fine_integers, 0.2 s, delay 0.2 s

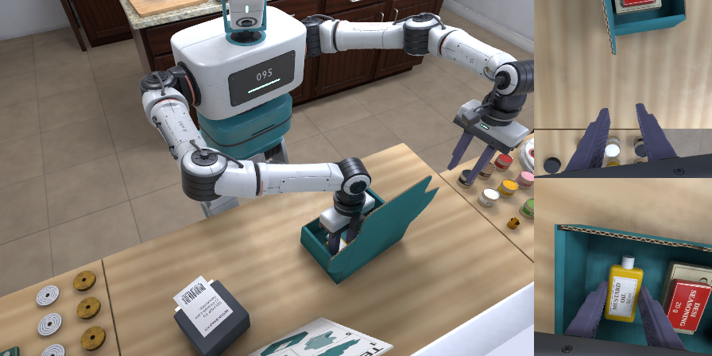R 531 -31 19, 10 -1 -99, 2 100 -1, 45. L 599 267 187, 0 0 -100, -100 2 0, 40. Base. Camera 802 -448 826, -54 37 -75, 58 82 -1
53088,-3091,1880,260,30399,-139,4549,59929,26712,18658,-21992,22434,36,4000,0,0,0

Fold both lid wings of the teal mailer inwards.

53097,-3086,2483,269,30388,-134,6749,59936,26630,18716,-21990,22435,36,4000,-2,-5,-1
